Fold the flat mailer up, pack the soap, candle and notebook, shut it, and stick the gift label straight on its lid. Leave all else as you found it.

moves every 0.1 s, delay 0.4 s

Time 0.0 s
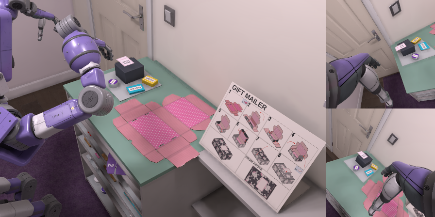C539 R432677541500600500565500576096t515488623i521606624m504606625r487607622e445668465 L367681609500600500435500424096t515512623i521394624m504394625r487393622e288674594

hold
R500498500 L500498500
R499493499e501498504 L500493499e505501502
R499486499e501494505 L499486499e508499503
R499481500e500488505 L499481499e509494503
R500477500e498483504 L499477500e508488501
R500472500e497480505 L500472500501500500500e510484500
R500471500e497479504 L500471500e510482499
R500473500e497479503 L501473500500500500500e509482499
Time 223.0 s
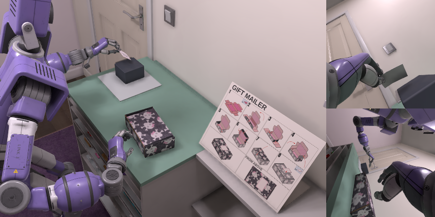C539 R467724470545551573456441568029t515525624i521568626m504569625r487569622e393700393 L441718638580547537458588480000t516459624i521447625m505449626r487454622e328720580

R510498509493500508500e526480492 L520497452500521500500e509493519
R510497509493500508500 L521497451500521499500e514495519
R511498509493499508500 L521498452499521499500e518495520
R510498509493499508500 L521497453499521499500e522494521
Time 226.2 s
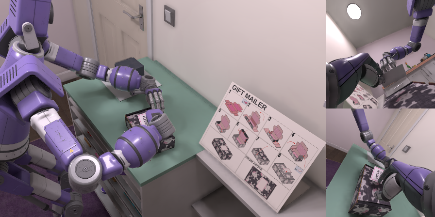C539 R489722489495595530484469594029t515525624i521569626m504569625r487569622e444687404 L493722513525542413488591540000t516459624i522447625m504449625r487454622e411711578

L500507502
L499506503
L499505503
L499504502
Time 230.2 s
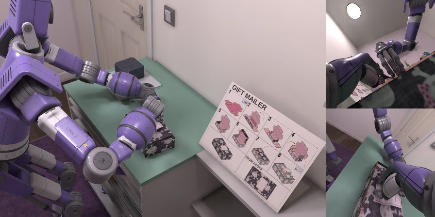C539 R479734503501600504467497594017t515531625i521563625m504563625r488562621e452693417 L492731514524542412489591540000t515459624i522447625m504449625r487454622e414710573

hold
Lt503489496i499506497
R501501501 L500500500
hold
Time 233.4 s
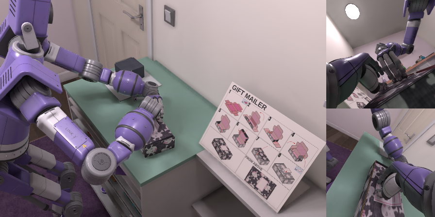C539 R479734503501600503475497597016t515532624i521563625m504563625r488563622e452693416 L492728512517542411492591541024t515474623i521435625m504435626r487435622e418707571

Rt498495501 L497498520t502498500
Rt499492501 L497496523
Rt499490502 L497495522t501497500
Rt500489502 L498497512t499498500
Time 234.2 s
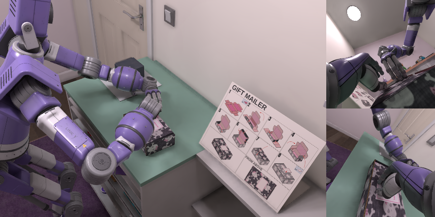C539 R479734504501600504475496597012t514536623i521562625m504563625r488563622e452693416 L490727523517542411492591541021t516472625i521435625m504435626r487435622e415707577

Rt501487502i500501500
Rt501488503 L501501499
Rt501498501i500499500m500499500 L502501499
Rt502506499i500495499m500498499
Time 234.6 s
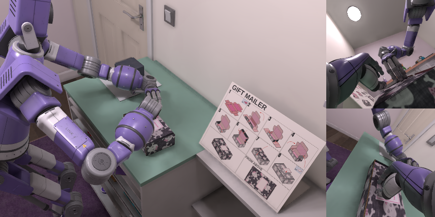C539 R479734504501600504475496597014t514533623i521562625m504563625r488563622e452693416 L490727523517542411492591541021t515471625i521435625m504435626r487435622e415707577

Rt502512497i500492498m500496499
hold
Rt501497502i500504501m500502501 L500500501
R501504501t500491503i500507502 L497496507
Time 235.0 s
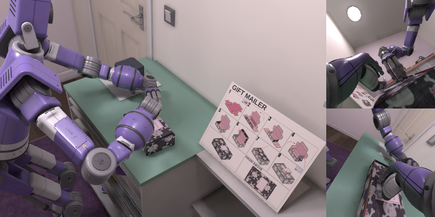C539 R479734504501600504475497597016t514531624i521562625m504562625r488563622e452693416 L490727523517542411492591541021t515471625i521435625m504435626r487435622e416706577

R504501502t500489503i500509502m500505502 L494489516
R510501504t499488503i500507502m500505502 L491484523
R517501507t498489502i500506501 L490482524
R522502510t497491502i500501500 L489482525
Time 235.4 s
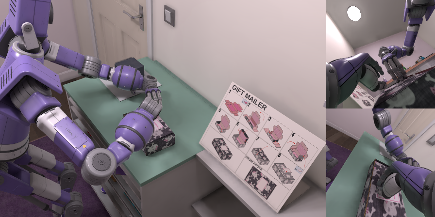C539 R479734503501600504475497597005t515539622i521557624m504559624r488563622e452693416 L490727523517542411492591541021t515471625i521435625m504435626r487435622e415706578

R525502512t496493501i500498499m500499499 L490482524
R525503513t495496501 L490482525
R524503513t494498500i500498500 L490482524
R518503509t493500500m500499500 L493486518
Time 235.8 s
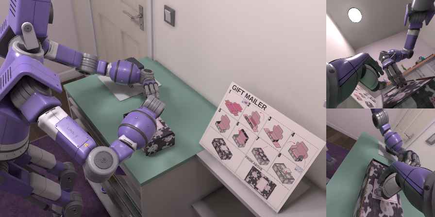C539 R484734506501600504475497597021t518530625i521566626m504565626r488563622e455694421 L486720532517542411492591542021t515471625i521435625m504435626r487435622e409706588

Rt493502499 L497494509
Rt494503499 L500499502
R502504500t495503499
Rt495503499
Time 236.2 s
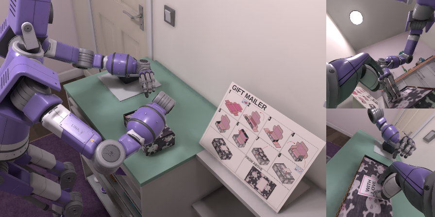C539 R493733511500600503475497597023t518525626i521563625m504563625r488563622e459694429 L482713542517542411492591542021t515471625i521435625m504435626r487435622e404704595

Rt496503499
Rt496504499
R500502500t497500500i500504500m500504500r500504500 Lt500503500i500497500m500497500r500497500
R500496500t498492500i500509500m500509500r500509500 Lt500508500i500492500m500492500r500492500
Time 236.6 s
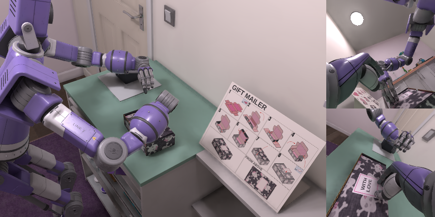C539 R494733511501600503475497597020t515528625i521563626m504563625r488563622e459694429 L482712543517542411492591541021t515471625i521435625m504435626r487435622e404704595

R499489497502500500500t499484500i500514500m500514500r500513500 Lt500513500i500487500m500487500r500487500
R496481482505502501500t502480499i500517500m500515500r500517500
R491479465508503502500t503487500i500512500m500512500r500511500
R488478454510504503500t503494500r500507499
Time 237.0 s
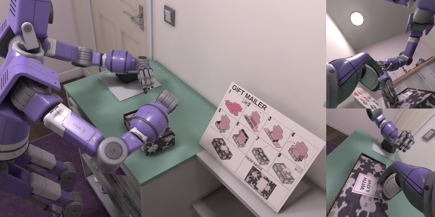C539 R494733511501600503475497597021t512529624i521565626m504565625r488565622e459694429 L482712543517542411492591541023t515472625i521434625m504434626r487433622e404704595

R487479452511504503500e471480449
R487478450511504503500 Le500503498
R486478449511504503500r500501500
R486479450511504504500
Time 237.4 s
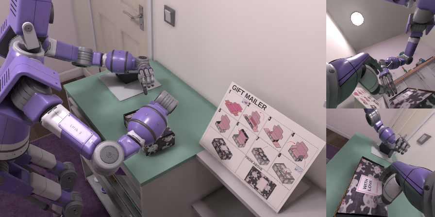C539 R492726502500599511478489597057t513510624i521582626m504581625r488582622e453691416 L482712543517542411492591541047t515484625i521422626m504422626r487422622e404704595

R488481455510503503500
R493488473506502502500
hold
hold
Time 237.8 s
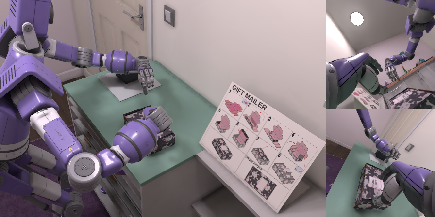C539 R485715480497596529485471595058t515510624i521583626m504583625r488583621e439678396 L482712543517542411492591541048t515485625i521422626m504422626r487421622e403704595

hold
hold
hold
L499500500
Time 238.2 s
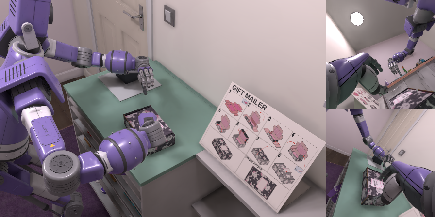C539 R484712473496594534488466593058t515510624i521583626m504583625r488584621e434670391 L482712543517542411492591541048t515485625i521422626m504422626r487421622e403704595

R499500499
R499500499
hold
hold
